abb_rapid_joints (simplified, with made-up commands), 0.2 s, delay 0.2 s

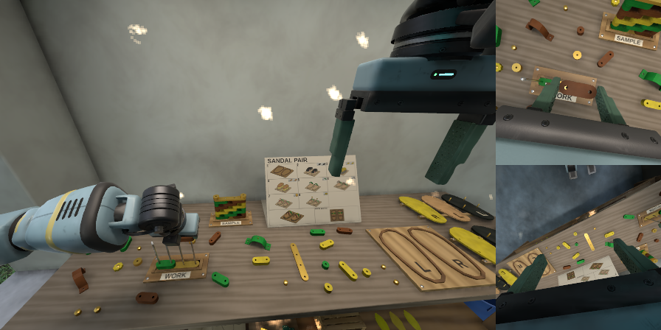R joints 148 28 -78 91 -57 115 -107, 412 -129 451, 0 0 -100, 0 100 0, 110. L joints 108 53 -83 122 -122 92 80, 513 262 149, 45 17 -88, 23 -97 -7, 58. Torso joints 427. Base. Camera 194 15 548, 89 15 -43, 16 -99 0
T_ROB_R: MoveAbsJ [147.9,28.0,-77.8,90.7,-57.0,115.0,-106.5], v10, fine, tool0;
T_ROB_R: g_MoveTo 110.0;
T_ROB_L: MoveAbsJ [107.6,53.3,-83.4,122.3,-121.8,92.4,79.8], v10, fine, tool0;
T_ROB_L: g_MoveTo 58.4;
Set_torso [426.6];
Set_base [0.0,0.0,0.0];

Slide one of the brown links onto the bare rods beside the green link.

T_ROB_L: MoveAbsJ [106.8,53.2,-83.8,122.1,-122.7,91.8,80.1], v20, fine, tool0;
T_ROB_L: g_MoveTo 48.9;
Set_base [0.0,-0.2,0.0];
